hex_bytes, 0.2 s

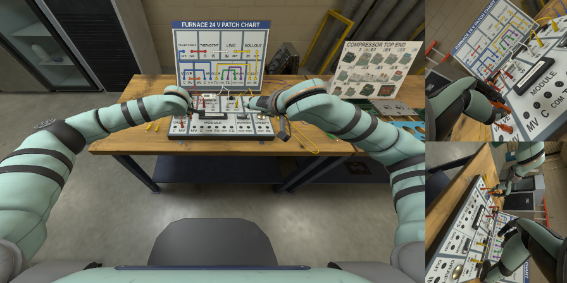R 158 337 372, 31 80 52, -85 -1 52, 36, tips 13 6 95, 13 73 95, 5 36 63. L -99 433 462, 0 99 14, 0 14 -99, 5, tips 12 -28 104, 20 -44 105, 6 -47 105. Base. Head 0 49. Camera 571, 0 81 58, 100 0 0

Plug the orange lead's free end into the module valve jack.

7DC7EE83C8C68798F28F78008008008008008008008008007EE83A8EB800800800FFF8008008007F680180C800800800800800800800800
